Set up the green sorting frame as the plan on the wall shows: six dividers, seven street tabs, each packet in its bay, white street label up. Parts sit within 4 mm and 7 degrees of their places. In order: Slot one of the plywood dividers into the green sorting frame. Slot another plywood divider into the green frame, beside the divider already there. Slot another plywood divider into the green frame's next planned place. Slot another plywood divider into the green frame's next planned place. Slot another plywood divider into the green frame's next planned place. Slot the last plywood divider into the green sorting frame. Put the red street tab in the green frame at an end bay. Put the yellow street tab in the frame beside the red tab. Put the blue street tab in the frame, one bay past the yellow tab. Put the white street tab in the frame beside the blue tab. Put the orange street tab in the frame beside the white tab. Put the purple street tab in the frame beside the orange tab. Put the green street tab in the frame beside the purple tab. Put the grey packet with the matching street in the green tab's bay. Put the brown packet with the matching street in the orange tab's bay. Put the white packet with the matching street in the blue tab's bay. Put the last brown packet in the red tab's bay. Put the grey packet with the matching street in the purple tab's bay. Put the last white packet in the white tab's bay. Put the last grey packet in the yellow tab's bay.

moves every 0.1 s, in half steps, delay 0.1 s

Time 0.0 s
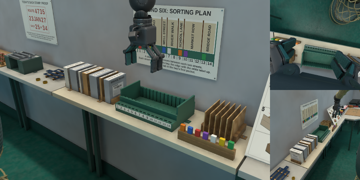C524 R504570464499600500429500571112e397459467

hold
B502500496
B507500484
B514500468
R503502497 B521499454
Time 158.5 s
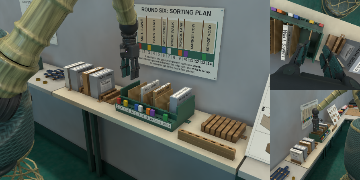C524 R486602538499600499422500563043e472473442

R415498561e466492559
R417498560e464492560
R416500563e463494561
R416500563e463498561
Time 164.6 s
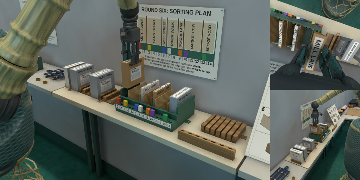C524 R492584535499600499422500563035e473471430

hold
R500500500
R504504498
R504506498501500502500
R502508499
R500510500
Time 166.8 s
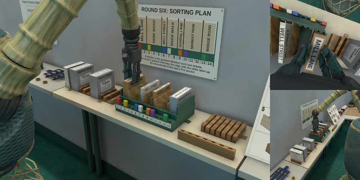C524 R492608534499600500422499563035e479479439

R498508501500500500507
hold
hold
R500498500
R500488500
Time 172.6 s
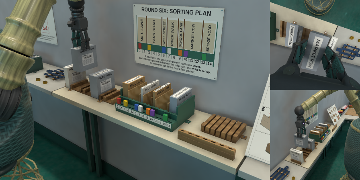C524 R429575582500600500423500563057e447468471

R585490434
R585496434
R585498434e549502434
R585500434
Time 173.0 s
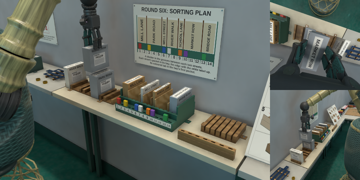C524 R447573567500600500422500563057e458467456

R585500434
R584498437e540508434
R583498435
R587498434
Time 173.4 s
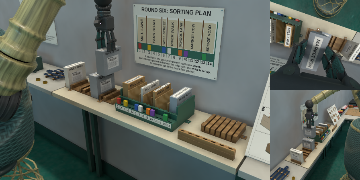C524 R466574553500600500423500563057e467469440

R587496434e535512433
R583498435e536516435
R586500436e532516437
R586498436e529518438
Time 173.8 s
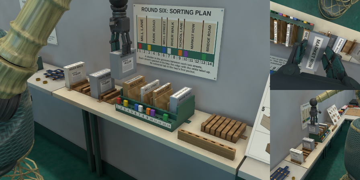C524 R485574538499600500422500563057e474472425

R585498434e527520439
R585498434e525520440
R583498435e522520443
R585498434e521522446
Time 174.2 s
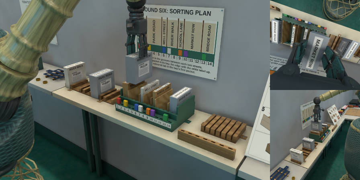C524 R504574524499600500422499563057e480477411

R586498436e520524448
R584498437e521526450
R581498438e518524456
R571500447e515520463
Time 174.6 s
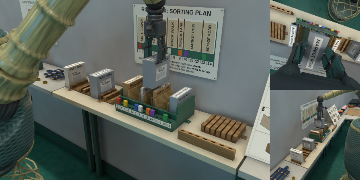C524 R523574510499600500422499563057e485482400

R554504458e512518476
R533514475497500499500e510514487
R513528490
R503534501499500498497
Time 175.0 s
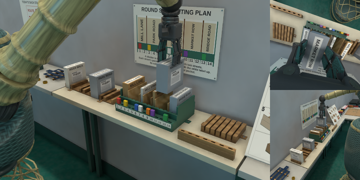C524 R533576501499600499422500563057e488486396

R498530501500500500497
R498518501
hold
hold
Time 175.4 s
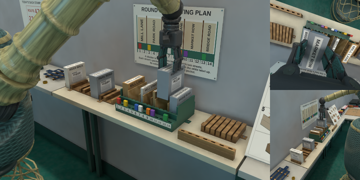C524 R533582501499600499422500563057e489487397

hold
R498498501
hold
hold
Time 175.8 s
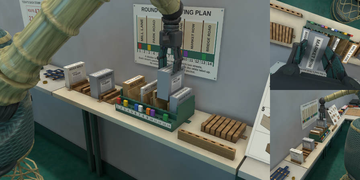C524 R533582502499600499422500563057e489487397

hold
hold
hold
hold
R499496503
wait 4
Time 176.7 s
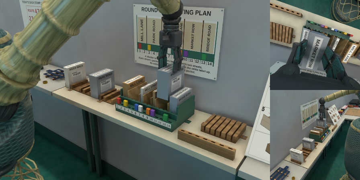C524 R533582502499600499422500563057e489487397

R498502501
R498506501
R498508501
R500508500
R500508500
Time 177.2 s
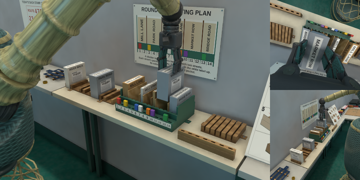C524 R533584502499600499422500563057e489487398

R498506501
hold
hold
hold
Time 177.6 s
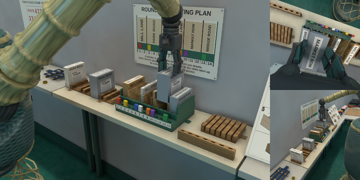C524 R533585502499600499422500563057e489488398

R500510500
R500526500e509512501
R497552499e517518504
R497570499e520520511
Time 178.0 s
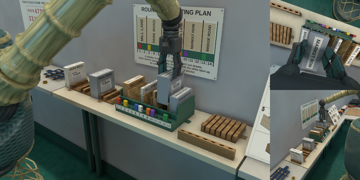C524 R533592502499600499422500563057e491490399

R500568500501500497497e519520514
R498554501
R497536499
R498524501500500500510
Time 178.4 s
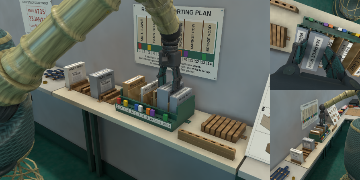C524 R533604502500600499422500563057e494493401

R500510500500500500507
R500502500
hold
R498498501
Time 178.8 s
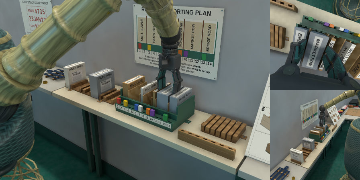C524 R533606502500600499422500563064e495494402

R498490501
R496480502
R484478513
R466484527e494488516
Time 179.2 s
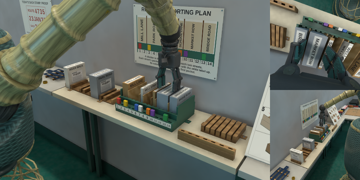C524 R532603502500600499422500563064e494493401

R443492545e491486532
R424496557500500500478e488480548
R415498566e483476559
R412498569e481476564
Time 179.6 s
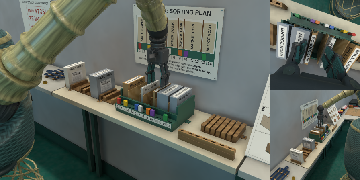C524 R519602512500600499423501563050e492489408

R413500566e481478564
R413500566e479480565
R411500567e478482568
R412500569
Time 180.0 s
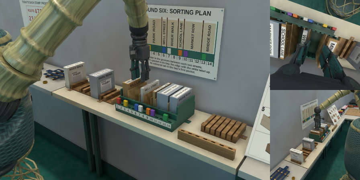C524 R497602529501600499423501563042e486482427

R414498568
R411500567e473488570
R411500567
R413500566
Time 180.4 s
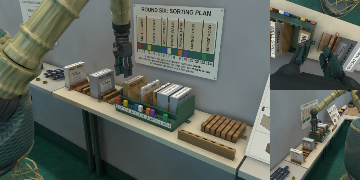C524 R478602544501600499423501563042e478479443

R412498569e466496570
R414498568
R413502566
R411500567
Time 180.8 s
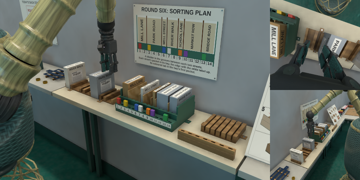C524 R459602558501600499423501563042e469477460

R409498568e463504567
R411500567e465508567
R417502567
R413500566
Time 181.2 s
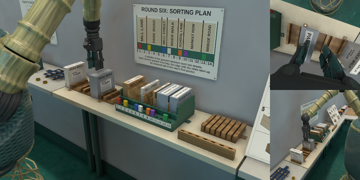C524 R440602573500600499423501563042e459478476

R409498568
R413500566503500501500e454516562
R415500566
R417500565
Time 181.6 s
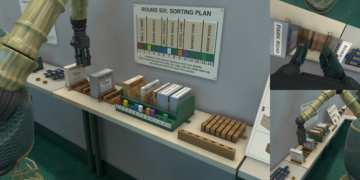C524 R420602588500600499423501563042e447481490

R421500561
R432502550e478528546
R455506534e505532533
R477508518e512526519
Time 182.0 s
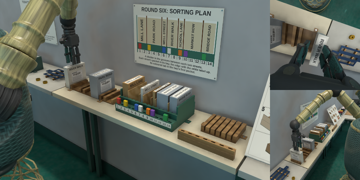C524 R406602599500600499423501563042e440485499

R490504508e508514508
R494502502e503504503
Re502500499
hold
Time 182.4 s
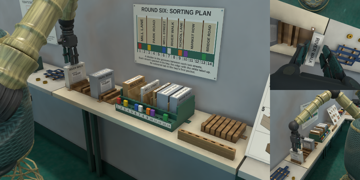C524 R404603600500600500423500563042e442488502

hold
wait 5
R502500499
hold
hold
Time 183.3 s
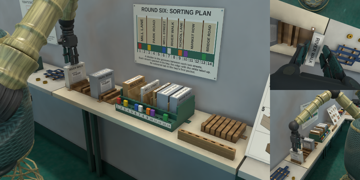C524 R405603600500600500423500563042e442488501

hold
R500508500
R500516500
R500520500
R500520500
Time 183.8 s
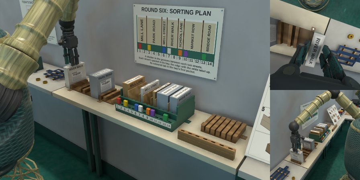C524 R405605600500600500423500563042e442489502

R499512498
hold
hold
R500500500500498500490
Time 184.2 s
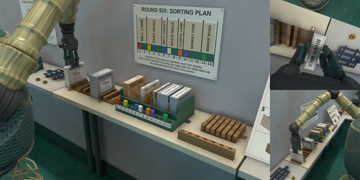C524 R405607600500600500423500563042e442490503

hold
hold
hold
R500498500
R500488500500502500496
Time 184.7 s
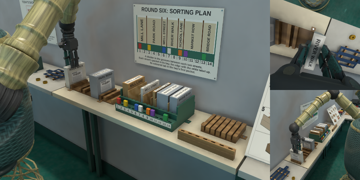C524 R405608600500600500422500563035e442490503

R500472500
R502444499500500500500
R502420499e506474472
R508404494e511470463
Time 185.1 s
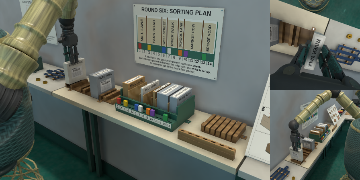C524 R405596600500600500422500563035e442486499

R521398487e512464452
R540404471e523464441
R560422456
R574448443
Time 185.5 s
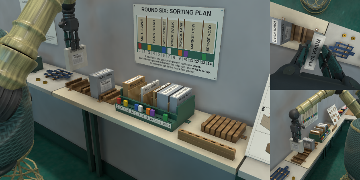C524 R413577594500600500422500563035e447478486

R584472437e556482425
R587490434e559492428
R591498432e556494427
R590498430e554496426
